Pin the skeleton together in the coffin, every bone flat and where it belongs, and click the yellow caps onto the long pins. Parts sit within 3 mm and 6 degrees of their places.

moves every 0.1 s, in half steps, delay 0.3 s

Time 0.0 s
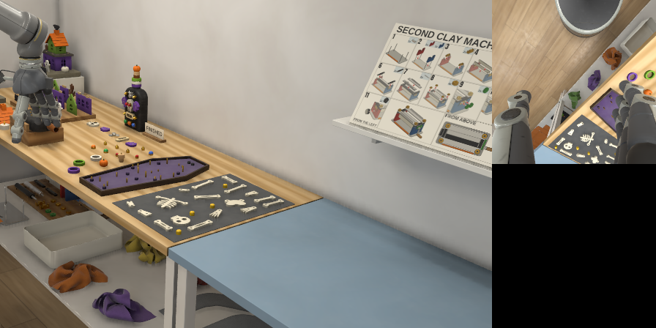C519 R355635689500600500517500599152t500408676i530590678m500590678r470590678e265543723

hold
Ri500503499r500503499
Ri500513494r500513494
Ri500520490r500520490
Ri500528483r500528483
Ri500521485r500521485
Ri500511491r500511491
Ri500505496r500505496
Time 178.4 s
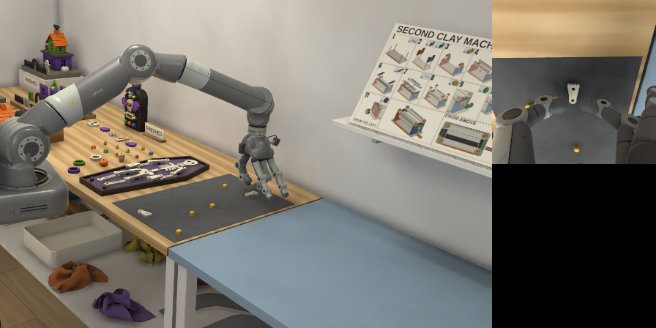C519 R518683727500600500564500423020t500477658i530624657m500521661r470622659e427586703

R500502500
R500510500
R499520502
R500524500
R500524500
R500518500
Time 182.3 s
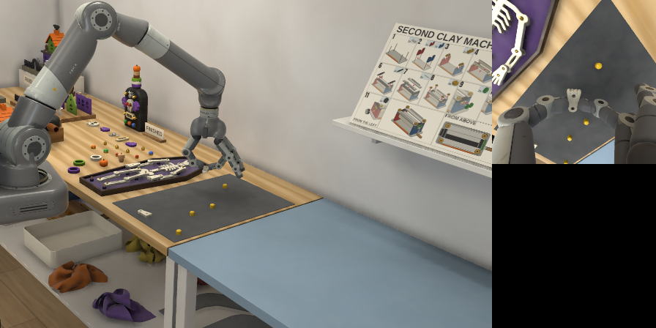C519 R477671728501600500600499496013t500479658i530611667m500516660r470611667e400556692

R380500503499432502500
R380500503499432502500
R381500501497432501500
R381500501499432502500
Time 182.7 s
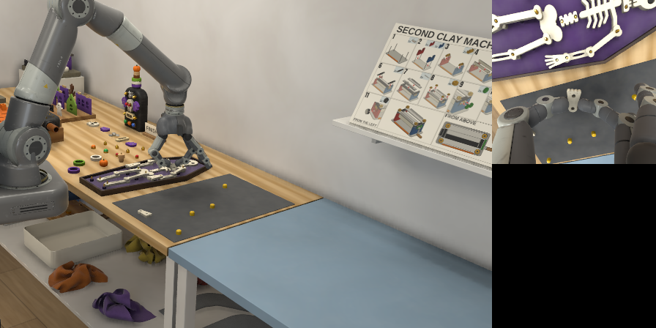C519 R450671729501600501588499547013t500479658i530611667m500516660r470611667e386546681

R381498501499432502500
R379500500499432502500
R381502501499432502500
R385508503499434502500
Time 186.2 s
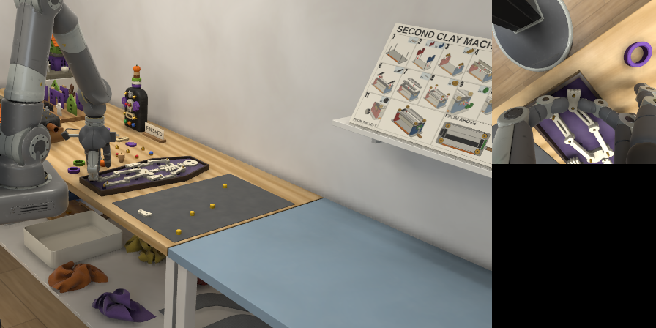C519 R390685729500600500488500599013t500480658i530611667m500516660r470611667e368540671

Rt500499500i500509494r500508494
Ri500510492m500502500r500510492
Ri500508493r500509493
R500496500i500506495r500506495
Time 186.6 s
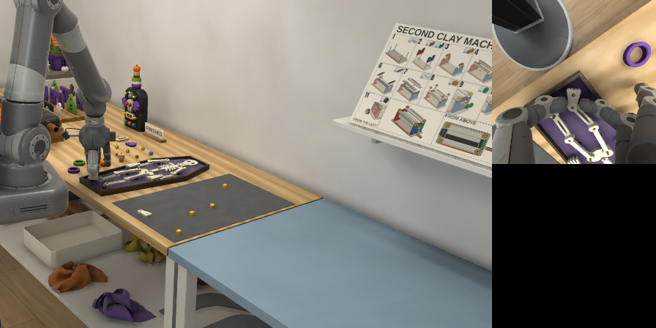C519 R390685729500600500488500599018t500477658i530611667m500519660r470612667e368540670

R500484500
R504468496
R528458476500510500500r500501499
R555456452500522500500
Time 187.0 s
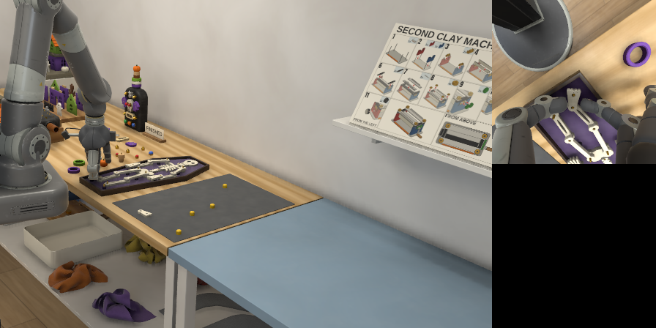C519 R390685729500600500488500599021t500477658i530622659m500521660r470623658e368540670

R575472435499530502500
R585490424497534501500
R588500418498536499500
R587500416498538499500
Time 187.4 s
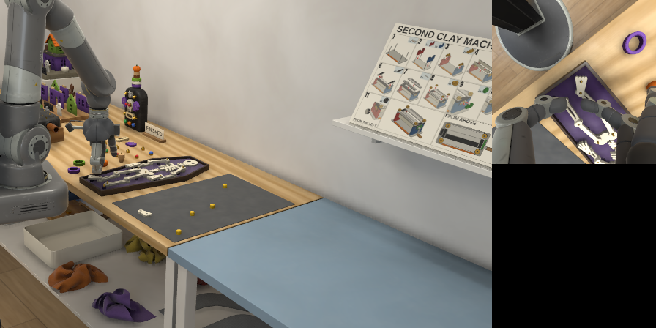C519 R399676722500600501499499600021t500477658i530625657m500521660r470624657e364538659

R582500411498538499500
R581500409498536499500
R576502406498536499500
R571506406496536498500
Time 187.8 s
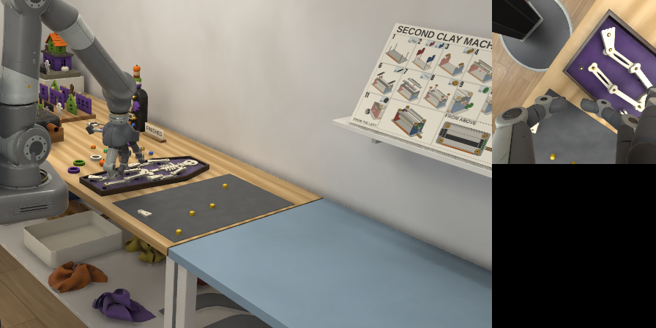C519 R415675706499600501524499597021t500477658i530624657m500521660r470624657e365538656

R562516415496532498500
R550528431497526496500
R529532459499516497500
R512530486
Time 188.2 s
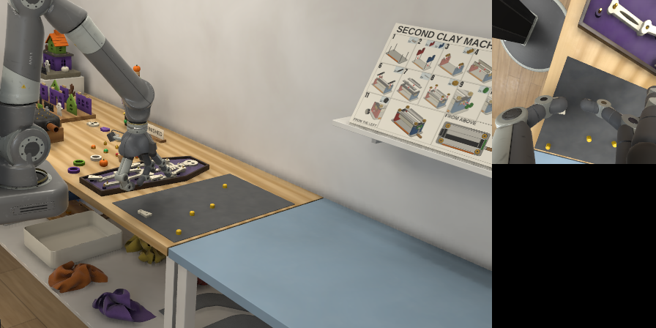C519 R432675686499600501550500587021t500477658i530624657m500521660r470624657e368538655

R504522497
R500512500498500499500
hold
hold
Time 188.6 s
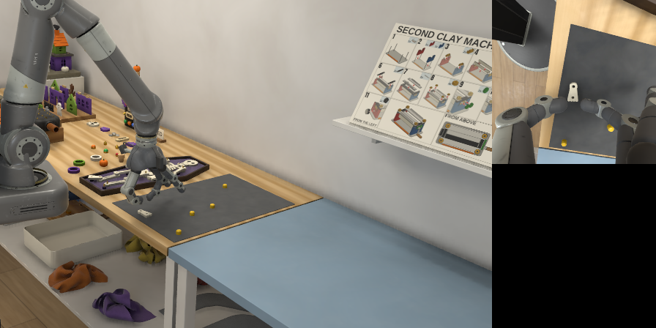C519 R439682676500600501561500580021t500477658i530624657m500521660r470624657e376539659

hold
R500510500
R500520500
R500526500e520506523
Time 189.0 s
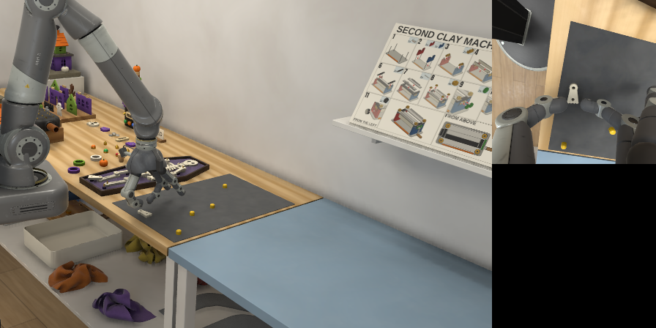C519 R439683676500600500561500580021t500477658i530624657m500521660r470624657e377539660

R500526500
R500518500
R501512498
hold
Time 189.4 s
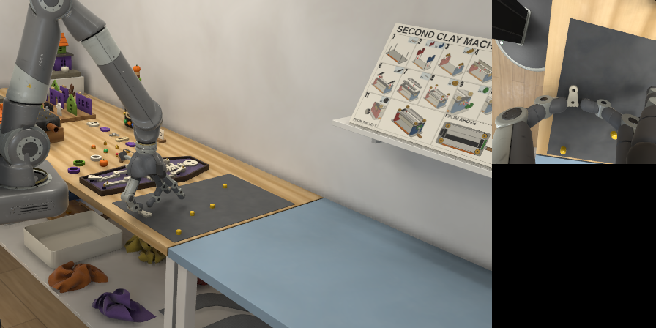C519 R439687676500600500561500579021t500477658i530624657m500521660r470624657e380540663

hold
hold
Rt500505500m500495500
hold
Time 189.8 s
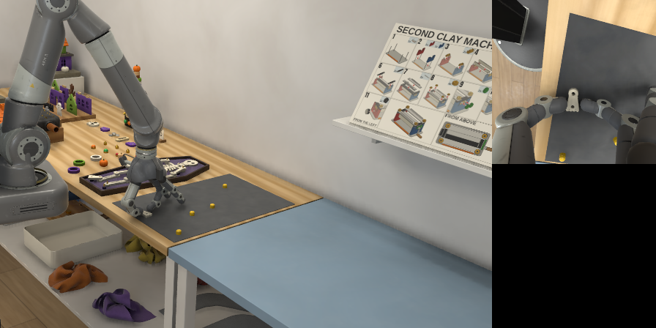C519 R439690676500600500561500580021t500477658i530624657m500521660r470624657e382541665

Rm500495500
Rt500504500m500495500
Rt500500499i500499501m500497498r500499501
Ri500495505m500496497r500494505
R500496500i500493506r500493506
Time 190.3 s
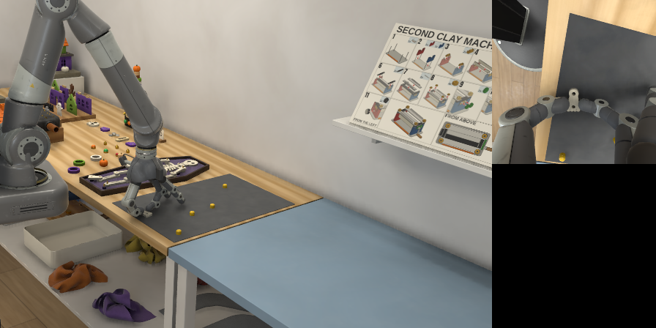C519 R439690676500600500561500580013t500481658i530624657m500517661r470624657e382541665

R498488499i500495504r500492506
R498474499t500502499i500497502m500497499r500492506
R500458500
R502452501
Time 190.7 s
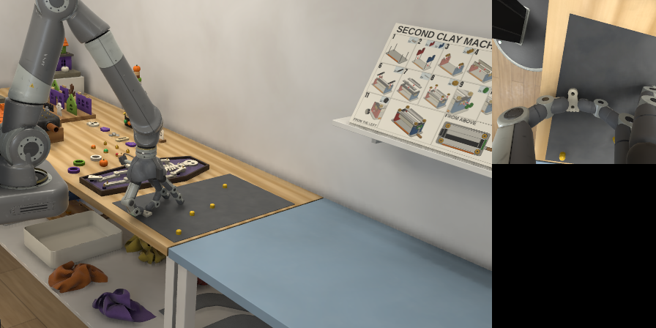C519 R439689676500600500561500580013t500479658i530616664m500516660r470618663e381540664

R500454500t500503499i500504497r500497502
R500468500
R500486500
hold
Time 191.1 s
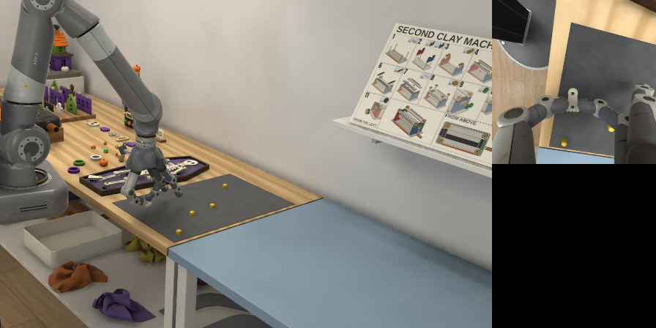C519 R439680676500600500561500580013t500479658i530612667m500516660r470612667e375539659

hold
R497488505500504500500
R490474515500510500500
R471472541500528500500
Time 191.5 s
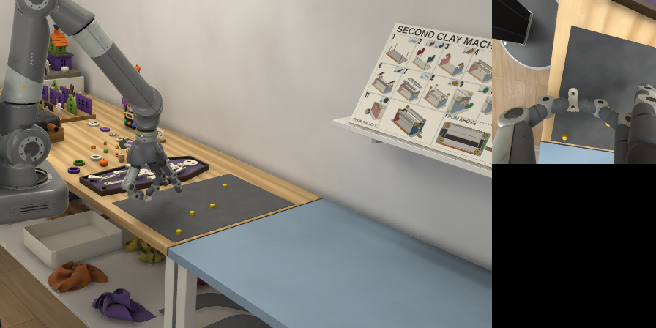C519 R439677676500600500561500580013t500480658i530615665m500516660r470611667e372538656

R451478567500546500500
R443488579500554500500
R440496580500558500500
R438500579501560503500
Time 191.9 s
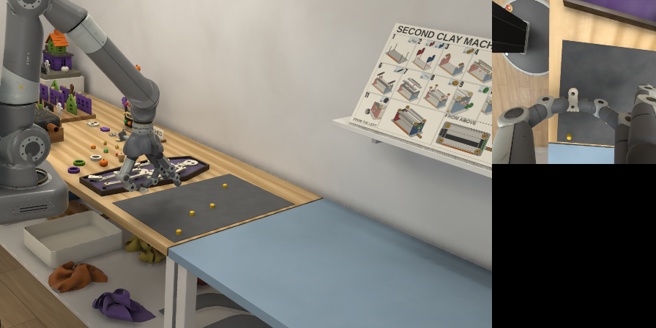C519 R433672684500600500576500565013t500480658i530615665m500516660r470611667e366537652

R435500577502558501500
R431500575502558501500
R425502570502560501500
R427512562502556501500
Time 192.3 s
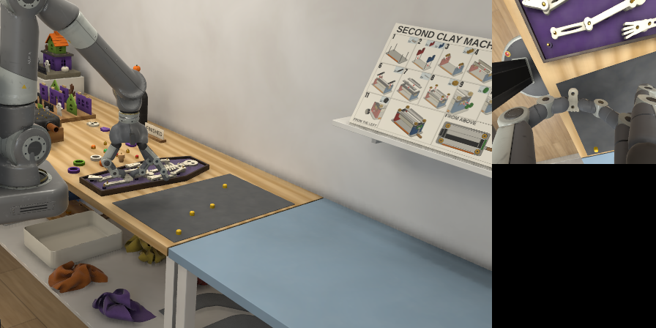C519 R421671700500600499595500531013t500480658i530615665m500516660r470611667e364537653

R442536545502542501500
R462552528502528501500
R484546514502514501500
R496530504
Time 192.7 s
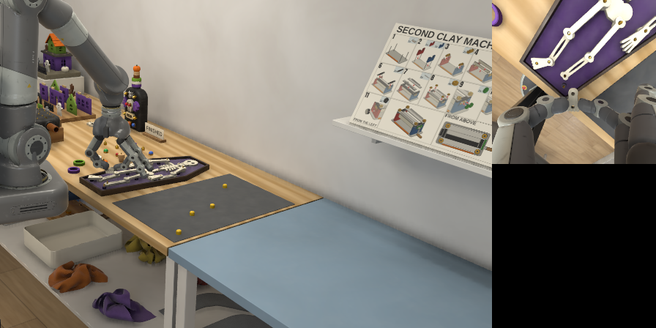C519 R405673715501600499599499489013t500480658i530615665m500516660r470611667e363537655

R499516497
R501506498502500501500
hold
hold
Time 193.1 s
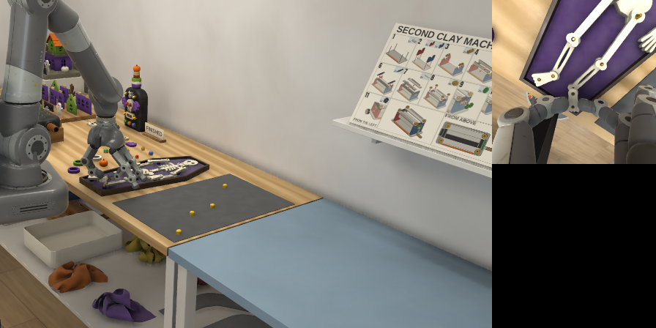C519 R402682717500600499598499480013t500480658i530615665m500516660r470611668e367538663

hold
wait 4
R500504500
R501508498
R501508498
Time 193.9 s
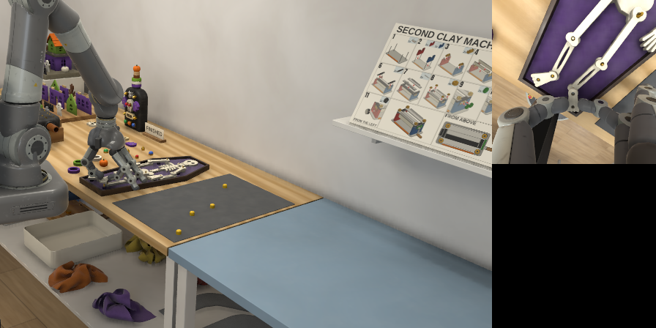C519 R402682717500600500598500480013t500480658i530615665m500516660r470611668e367538663

R500508500
R500508500
R500508500
R500506500
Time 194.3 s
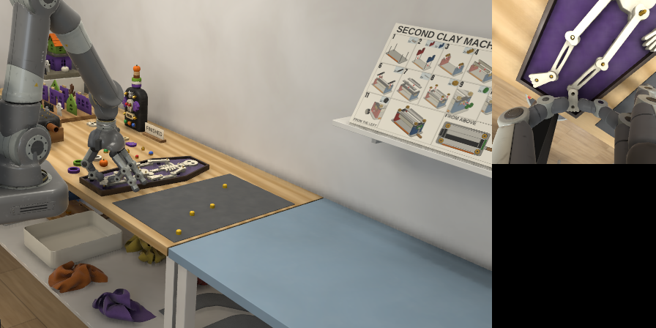C519 R402684717500600500598500480013t500480658i530615665m500516660r470611668e368538664

hold
hold
hold
Rt500501499i500501499m500499499
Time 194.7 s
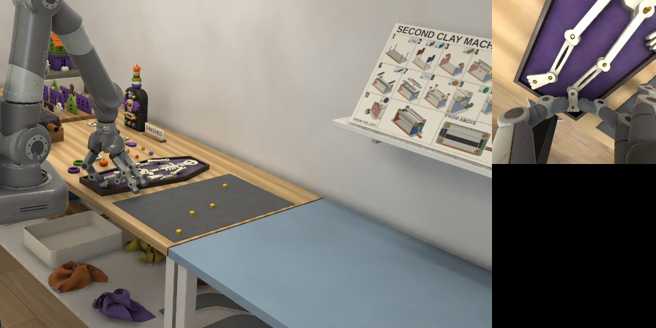C519 R402686717500600500598500480013t500480658i530615665m500516660r470611668e369539666

R500498500t500500501i500501500m500499500
Rt500498500m500502500
R500498500t500497500i500501499m500503500
Ri500502498m500505500r500502498
Ri500506496m500503500r500508494
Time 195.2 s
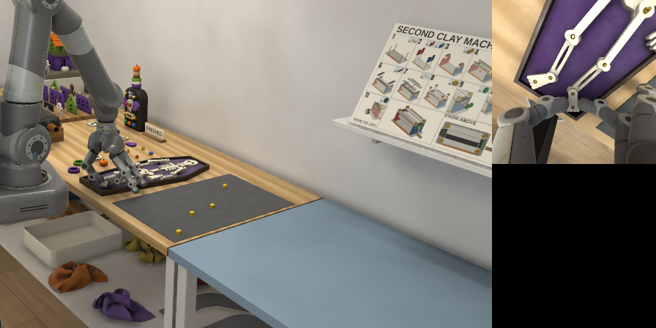C519 R402685717500600500598500480013t500479658i530614666m500516660r470611668e369539665

Ri500507494r500511492
Ri500507494
R500496500i500505496r500506495
R500482500r500504497
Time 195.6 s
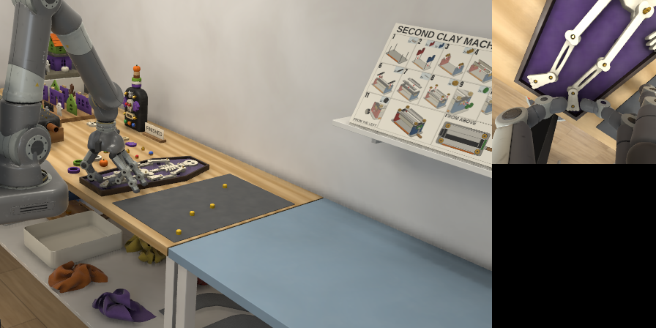C519 R402685717500600500598500480020t500477658i530618663m500520660r470615664e369539665

R506466496t500501500i500501499m500499500
R539456479500504500500t500503499i500499501m500496498r500499500
R575458461500508500500t500502500i500501499m500498500r500500499
R599474449499508502500t500502499i500499500m500497499r500499500
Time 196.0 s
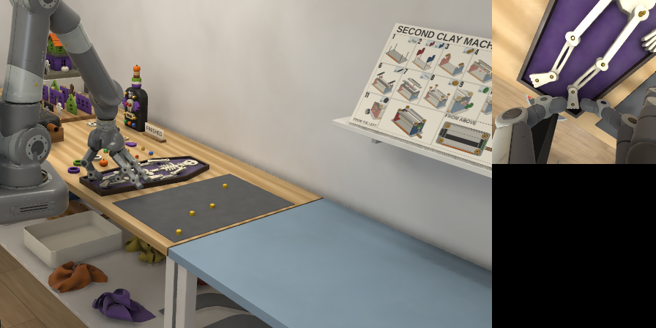C519 R402682717500600500598500480020t500477658i530624657m500520660r470624657e368538664

R610490445499508502500t500499500i500500499m500500501r500502498
R613500443498510499500t500501500i500503497r500501500
R614502441499510497500i500503497
R614502441498510499500t500501500m500501500
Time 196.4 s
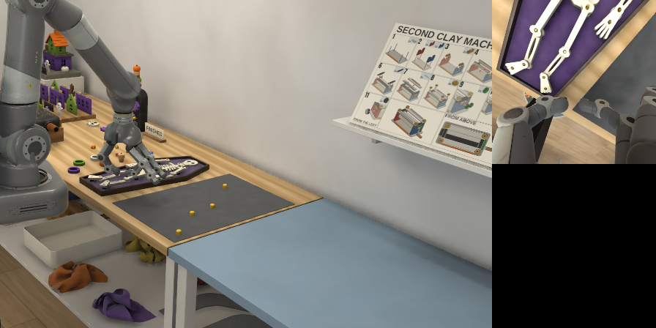C519 R422675707499600501597501474015t500479657i530620661m500517660r470623658e369538659

R614502443498510499500i500503497
R615502443499510497500i500503497
R612502442499510497500i500503497
R603512446499508497500r500500499
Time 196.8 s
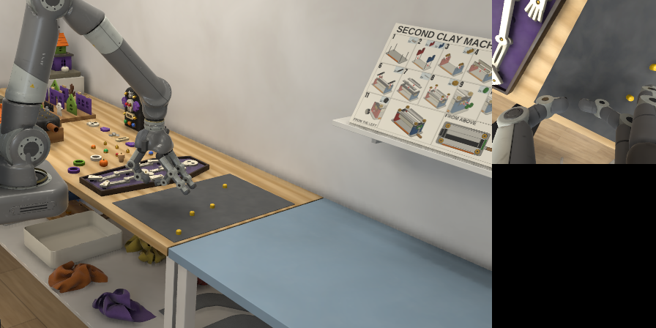C519 R445675695499600500595501468016t500479658i530619662m500518660r470625657e377540663

R587524456499508497500i500503497
R554532473i500503497r500501499
R523534489
R505522498i500505496
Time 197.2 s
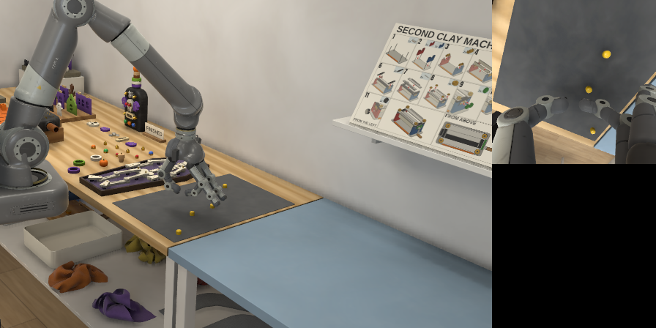C519 R470678682499600500592501461016t500479658i530617663m500519660r470623658e396546669

R500510500
Ri500506495
Ri500505496
Ri500504496
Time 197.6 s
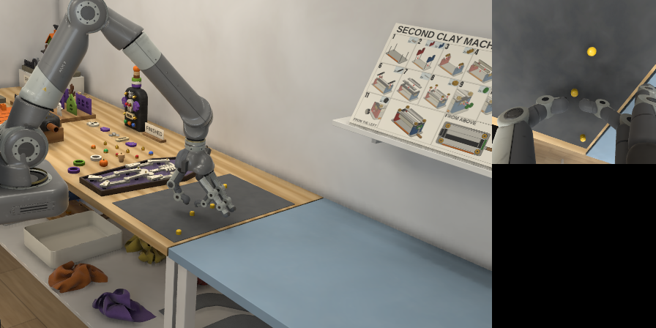C519 R474683681500600500592500460016t500479658i530617663m500519660r470625657e400548670

hold
hold
R504510502
R505520503
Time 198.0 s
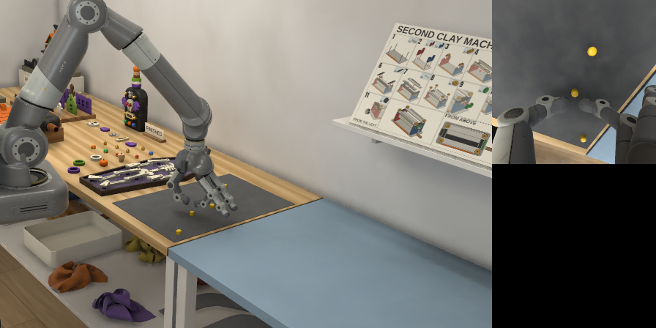C519 R473683681500600500592500460016t500479658i530623659m500519660r470625657e400548670

R504526502
R502524501
R500518500e510508512
R500512500
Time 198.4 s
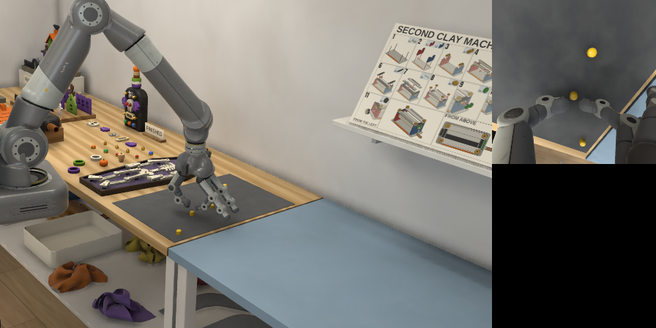C519 R474687681500600500592500460016t500479658i530624657m500519660r470625657e403550672

hold
hold
Rt500504500m500496500
R500500500t500505500m500495500
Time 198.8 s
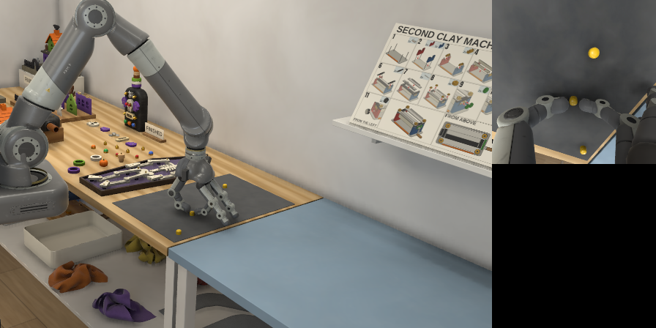C519 R474690681500600500592500460016t500479658i530624657m500519660r470625657e404551673

Rm500495500
Rt500504500m500495500
Rt500501500m500498500
Rt500500499i500498502m500497498r500497502
R500500500i500494505r500493506
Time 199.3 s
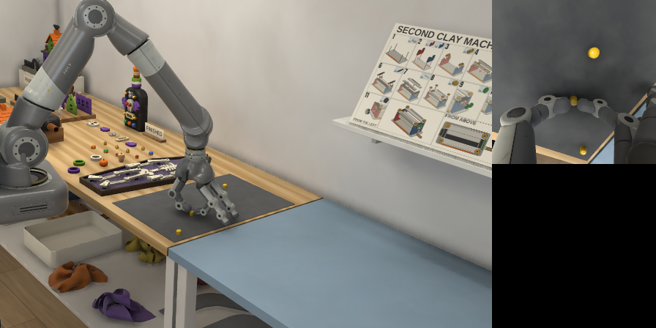C519 R474690681500600500592500460008t500483658i530624657m500515660r470625657e404551673

R500492500t500502499i500493506m500496498r500493506
R500480500i500492506m500497499r500494505
R500466500i500492506r500493505
R500456500
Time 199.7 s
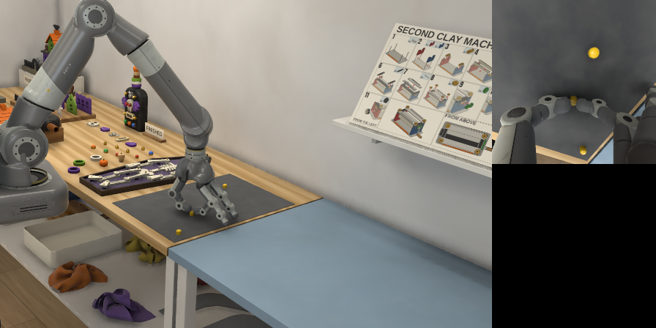C519 R474689681500600500592500460007t500483658i530621660m500513660r470621660e404550673

R500454500i500496503r500495503
R500460500
R500476500
hold
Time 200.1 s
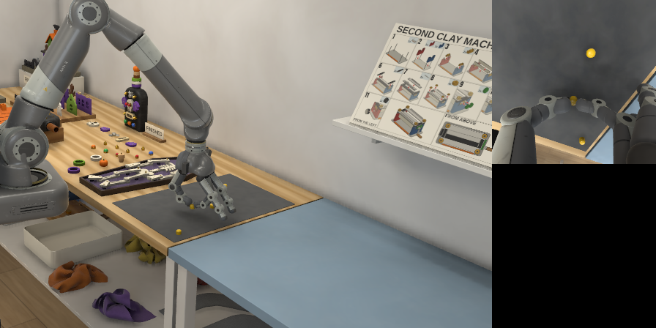C519 R474683681501600500592499460007t500483658i530613666m500513660r470614665e400548671

hold
R496488507
R488474519499502502500
R467472548499504502500
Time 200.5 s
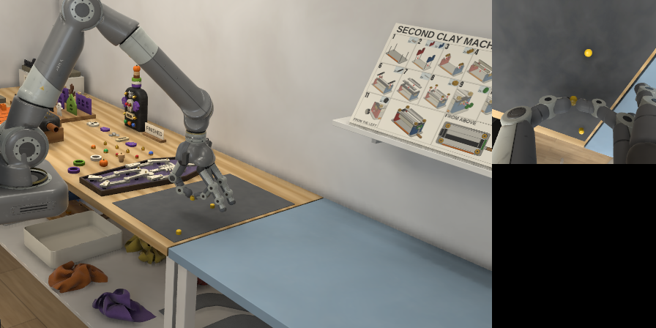C519 R474677681501600500592499460007t500483658i530611667m500513660r470611667e397547670

R446478576500506500500
R434486592500506500500
R431494598500506500500
R432502600500506500500
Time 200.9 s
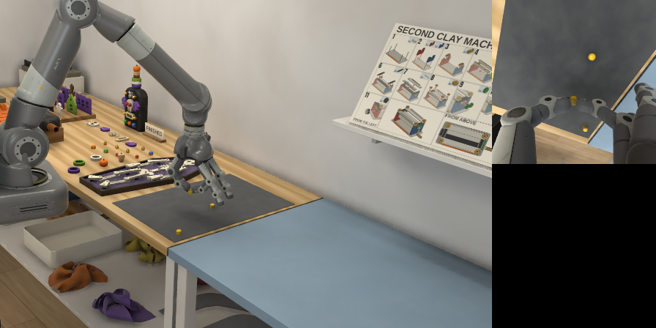C519 R469672689500600500591500458007t500483658i530611668m500513660r470611667e390544670

R429502601502506501500
R428500600501506503500
R429500601502506501500
R431502602502506501500
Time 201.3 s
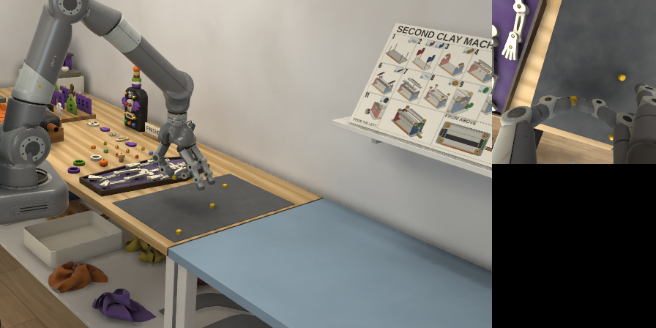C519 R456671708501600499589499454007t500483658i530611668m500513660r470611667e385543673

R431506598500506500500
R439520586500504500500
R453536568502504501500
R473540540
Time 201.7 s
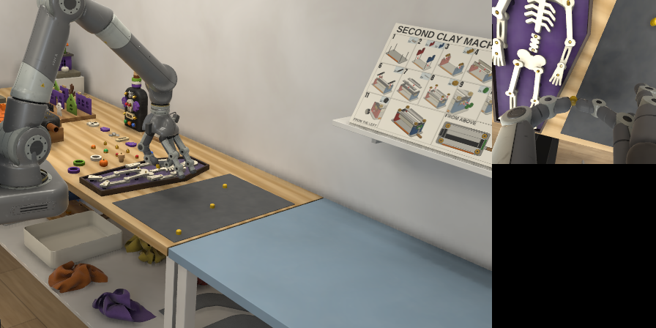C519 R440671730500600500587500450007t500483658i530611668m500513660r470611667e381543678

R489534517
R498520504
R501508498
R501502498
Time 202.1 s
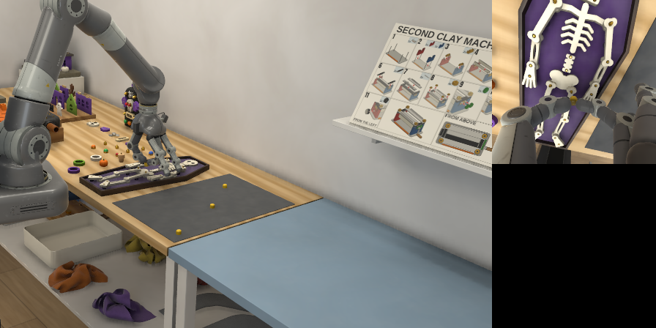C519 R429678745500600499585499447007t500483658i530611668m500513660r470611667e381546687

hold
hold
hold
hold
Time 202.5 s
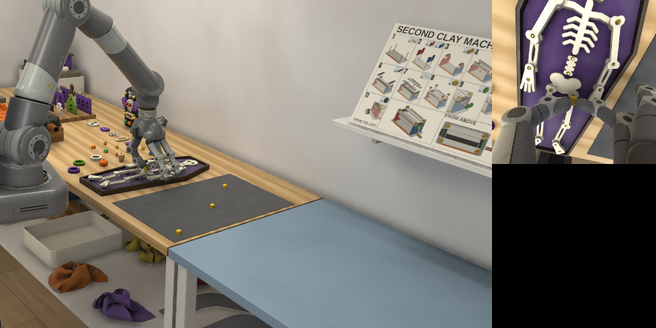C519 R429681746500600500585500447007t500483658i530611668m500513660r470611667e382547688

R500502500
hold
R500500500
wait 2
R500502500
R500504500
R500506500
R500508500
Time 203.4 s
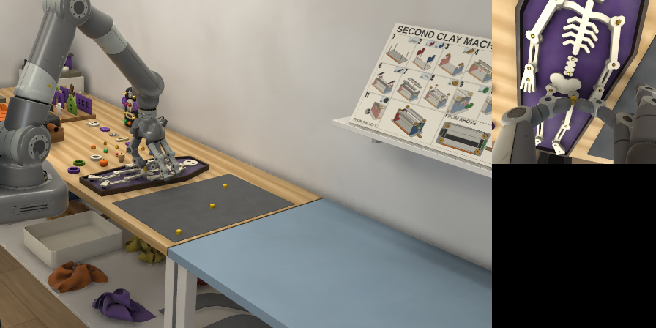C519 R429681746500600500585500447007t500483658i530611668m500513660r470611667e382547688

R501508498
hold
R500502500
hold
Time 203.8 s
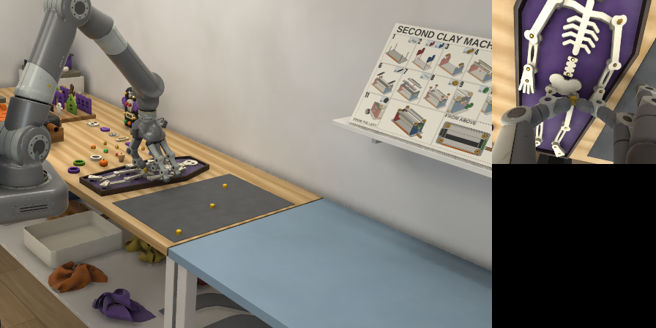C519 R429683746500600500585500447007t500483658i530611668m500513660r470611667e382548689

hold
hold
Rt500501499m500499500
Rt500499500m500499500
Rt500498500m500502500
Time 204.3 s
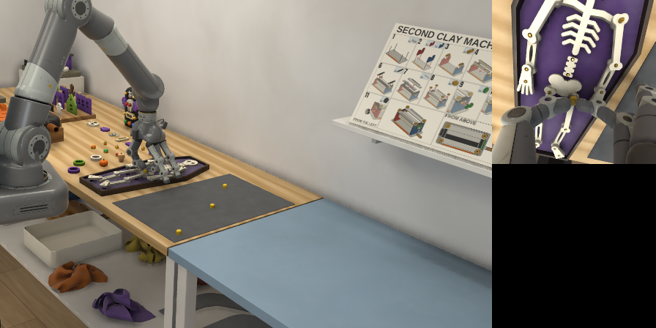C519 R429683746500600500585500447007t500483658i530611668m500513660r470611667e382548689

Rt500497500m500503500
hold
Rt500499500i500507495m500503500r500507496
Ri500510493r500510493
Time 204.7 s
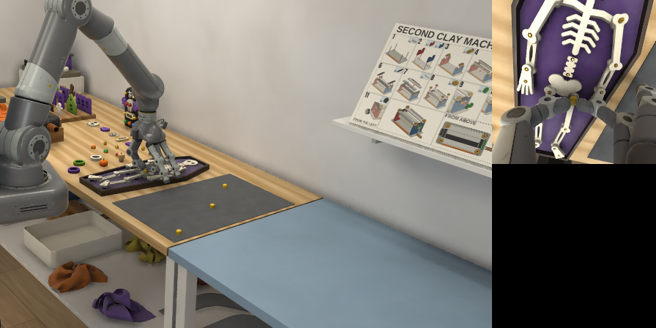C519 R429683746500600500585500447008t500482658i530611668m500514660r470611667e382548689

Ri500510492m500501500r500510493
R500496500i500507494r500505495
R500490500
R498488499t500505500i500505495m500495500r500506495
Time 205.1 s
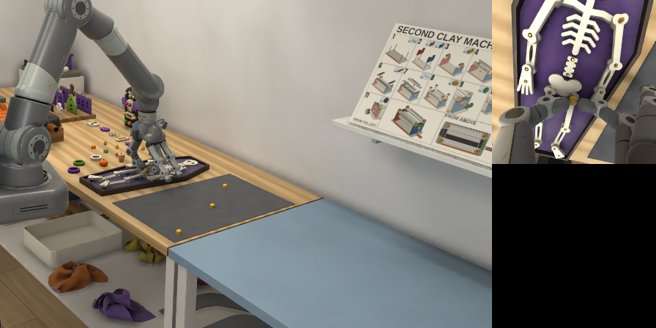C519 R429683746500600500585500447013t500481658i530619662m500517660r470619662e382548689

R498492499
Rt500505500m500495500
Rt500504500m500494500
R501502498t500504500m500495500
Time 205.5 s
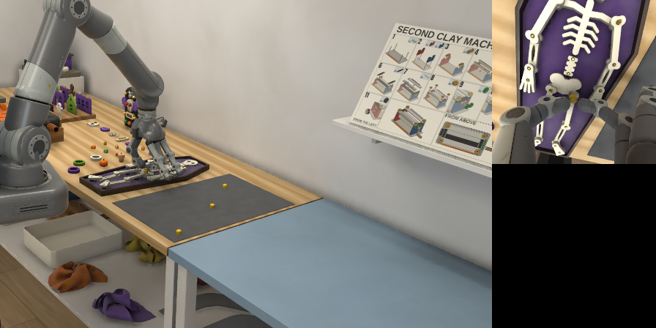C519 R429681746500600500585500447009t500482658i530620661m500515660r470620661e382547688

R501506498t500504500m500495500
R500510500t500504500
R500516500t500501499i500505496m500496498r500500499
R500522500t500502498i500502498m500493497r500498502
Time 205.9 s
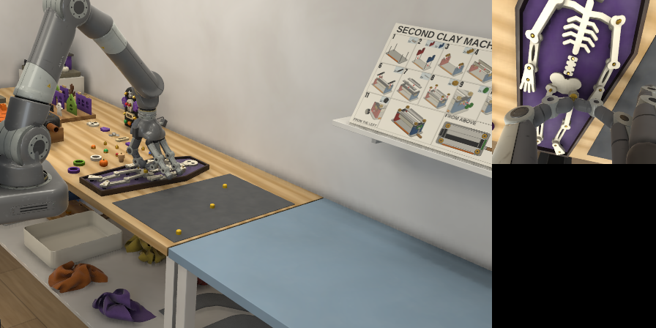C519 R429681746500600500585500447000t500487658i530620661m500509661r470624658e382547688

R500528500t500503498i500497503m500491496r500494505
R497532501i500493506r500492506
R497532501i500492506r500491507
R497532501i500493505r500492506
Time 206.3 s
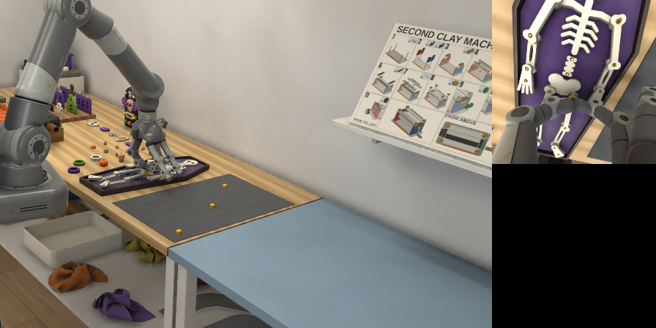C519 R430683746500600501585500447000t500489655i530619662m500508658r470620661e382548689

Ri500495503r500492505
R497524501r500496503
R497516501i500501499r500497502
R497506501r500496502
